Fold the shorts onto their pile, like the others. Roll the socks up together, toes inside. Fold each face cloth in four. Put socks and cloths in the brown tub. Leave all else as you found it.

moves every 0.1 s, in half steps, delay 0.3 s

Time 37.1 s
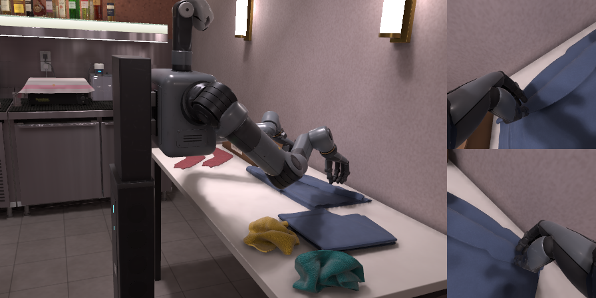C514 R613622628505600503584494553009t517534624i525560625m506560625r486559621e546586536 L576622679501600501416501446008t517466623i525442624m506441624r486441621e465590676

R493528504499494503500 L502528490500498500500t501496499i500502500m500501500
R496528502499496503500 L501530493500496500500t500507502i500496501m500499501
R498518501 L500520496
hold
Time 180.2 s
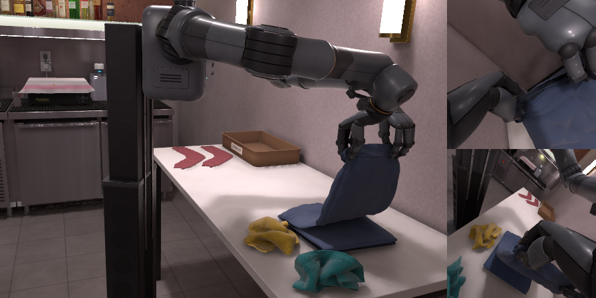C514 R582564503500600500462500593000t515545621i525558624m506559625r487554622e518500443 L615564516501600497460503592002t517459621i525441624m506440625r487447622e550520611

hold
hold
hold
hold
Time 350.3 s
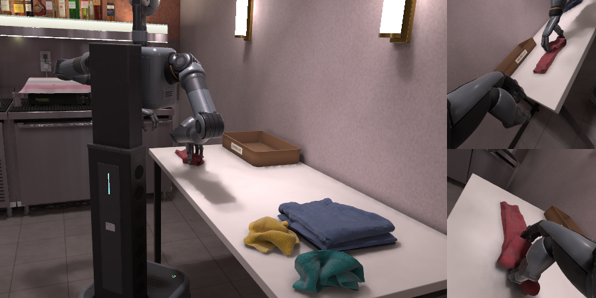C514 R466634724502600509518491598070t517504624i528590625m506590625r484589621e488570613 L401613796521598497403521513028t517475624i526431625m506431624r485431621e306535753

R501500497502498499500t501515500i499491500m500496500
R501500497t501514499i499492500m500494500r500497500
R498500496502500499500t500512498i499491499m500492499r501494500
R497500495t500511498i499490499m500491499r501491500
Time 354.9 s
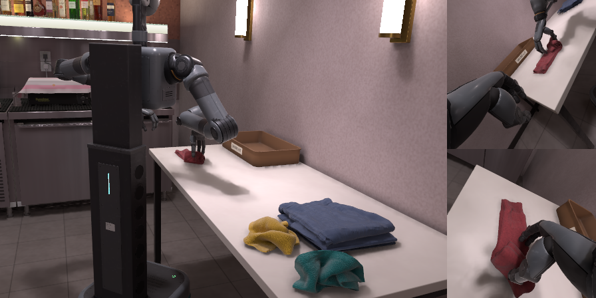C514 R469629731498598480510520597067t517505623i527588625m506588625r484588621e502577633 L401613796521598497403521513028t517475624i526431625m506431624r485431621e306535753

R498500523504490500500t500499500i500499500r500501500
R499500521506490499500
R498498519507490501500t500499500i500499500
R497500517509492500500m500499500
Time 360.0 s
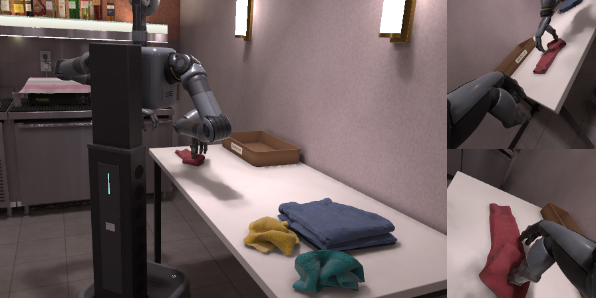C514 R470629730501600503524497597072t516502623i528591625m506591625r483591621e495573621 L401613796521598497403521513028t517475624i526431625m506431624r485431621e306535753

hold
R500506500504500498500t501501500
hold
Rt501501501
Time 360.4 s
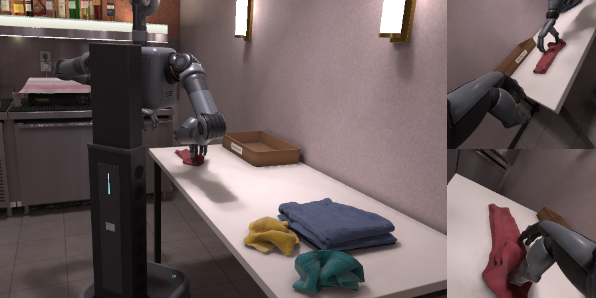C514 R470632730504599516524483596072t516502623i528590625m506590625r484591621e490571615 L401613796521598497403521513028t517475624i526431625m506431624r485431621e306535753

Rt501502501
hold
Rt502503501
Rt501503500i500498500m500497500r500498500
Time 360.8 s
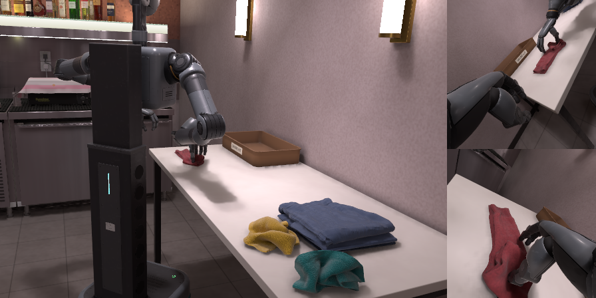C514 R470632730504599517524483596072t516502623i528590625m506590625r484591621e489571615 L401613796521598497403521513028t517475624i526431625m506431624r485431621e306535753

R502508499504500500500t501502500i500499500m500499500r501494500
R502508499508500498500t501506500i500497500m500498500
R502508499510502497500t501504500i500496500m500496500r500497500
R503510501510502497500t501505500i500496500m500495500r500496500
R503510501510500497500t501506500i500496500m500495500
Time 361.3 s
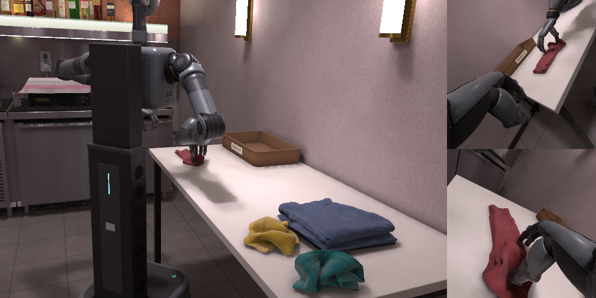C514 R470632729504598518523482595070t516503624i527589625m506589625r484587621e489571614 L401613796521598497403521513028t517475624i526431625m506431624r485431621e306535753

R503512501510500497500i500495500m500495500r500495500
R504512503510502497500t501507501m500495500
R504512503510502497500t501509501i500495500m500495500r500495500
R506514504512500496500t502507501i500495500m500495500
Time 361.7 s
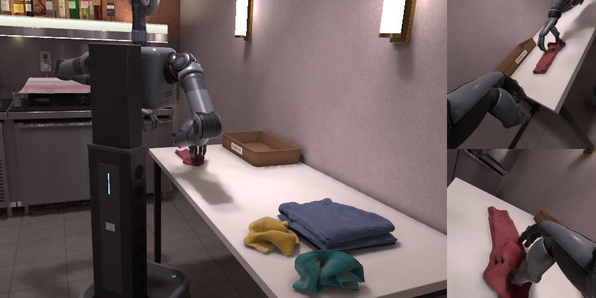C514 R470631729506597523523476594064t516504623i527584625m506584625r484583621e486570612 L401613796521598497403521513028t517475624i526431625m506431624r485431621e306535753

R506514504512500496500t502508500i500495500m500495500r500495500
R506516504512502496500t501510500i500495500m500495500r500496500
R504516504513502498500t501504500i500498500m500499500r501494500
R504514504511500499500t501507500i500494499m500497499r501494500
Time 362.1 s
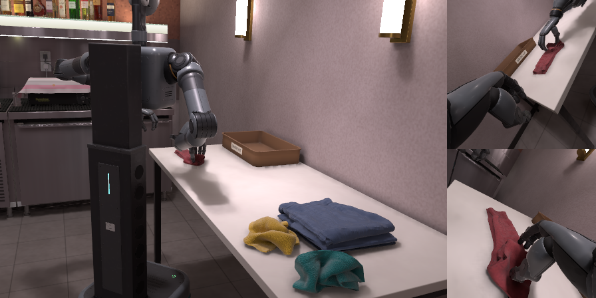C514 R470631729507596528523471593052t516510624i526578625m506578625r485578621e483569610 L401613796521598497403521513028t517475624i526431625m506431624r485431621e306535753

R506512504510500497500t502511499i499490499m500494499r501493500
R504512504512502496500t502512498i499489498
R505510506512502496500t501510498i499491498m500493499r500496500
R504506504510500497500t501506499i499493499m500494499r500495500e472502498
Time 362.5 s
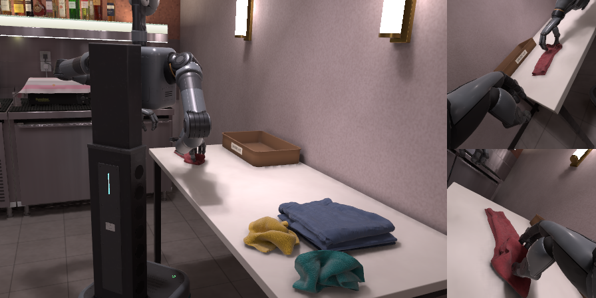C514 R470632729508594534522465591036t516521623i526573624m506574624r485571621e477569608 L401613796521598497403521513028t517475624i526431625m506431624r485431621e306535753

R504504503508500498500t500504500m500494499r500495500
Ri500496500r500495500
R504502503t500504500i500495499m500496500r500495500
Ri500495499m500496500
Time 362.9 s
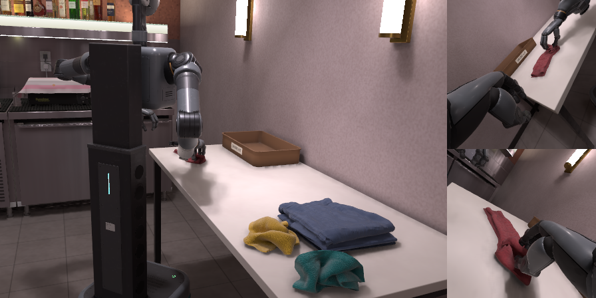C514 R470633729510591540522459589015t518533620i525563623m506567623r486566621e470569606 L401613796521598497403521513028t517475624i526431625m506431624r485431621e306535753

Rr500496500
Rt500499501i500497500m500498500
Rt500497502i500498501m500499501r500497500
Rt500496502i500499501
Rt500495502r500497499
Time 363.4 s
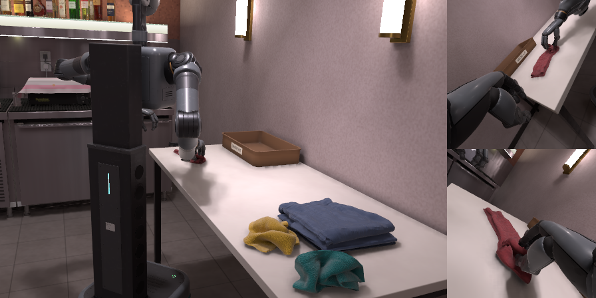C514 R470633729510591541521457588007t517537621i525560623m506561623r486559621e469569606 L401613796521598497403521513028t517475624i526431625m506431624r485431621e306535753

R504500504500502500500m500498500r500497499
R506496508492502502500
R505496511482502505500r500498500e518512513
R504498509476500505500t499497501
R501500506470500506500
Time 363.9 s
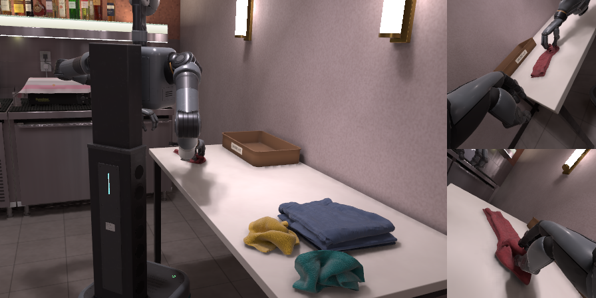C514 R470633729510591541522458588008t518535622i525560624m506559624r487555621e469569606 L401613796521598497403521513028t517475624i526431625m506431624r485431621e306535753

R504498507464500509500
R502496508462500510500t499497500i500502500m500502500r500503500
R499494507464500509500t500496501i500505501m500506501r499509500
R498494505464500509500i501507501m500508501r499511500
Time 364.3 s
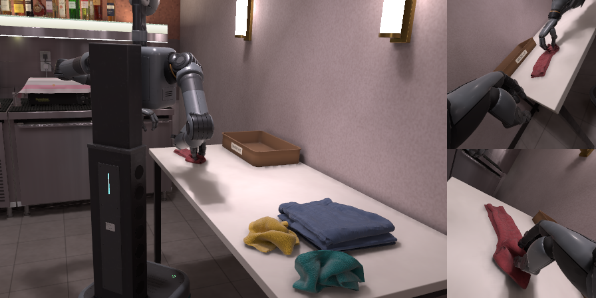C514 R471632731506597523524477594011t517532623i525559624m506558624r487554621e479571611 L401613796521598497403521513028t517475624i526431625m506431624r485431621e306535753

R501494506464500509500m500505500r499509500
R501494506464500509500t500499500i500504500m500503500r499506500
R503494505464500509500
R503492505466500508500t500496499i500504499m500504500r500504500
